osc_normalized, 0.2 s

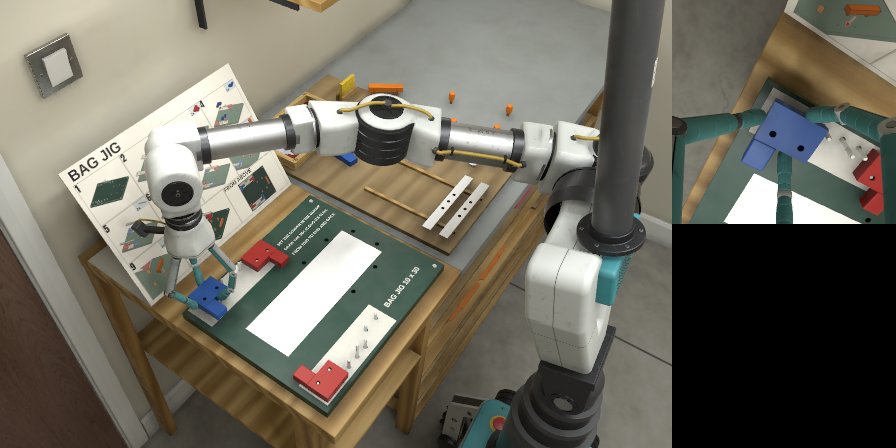R 638 241 59, 0 0 -100, -8 -100 0, 44, tips 0 -26 198, 26 16 199, -25 15 199. Base. Camera 56 705 1004, 36 -57 -73, -85 -53 -1

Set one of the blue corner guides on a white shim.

[-0.006, 0.010, -0.033, -0.015, -0.006, 0.000, 0.67, 0.000, 0.000, 0.000, 0.000, 0.000, 0.000, 0.000, 0.000, 0.000, 0.000, 0.000, 0.000]
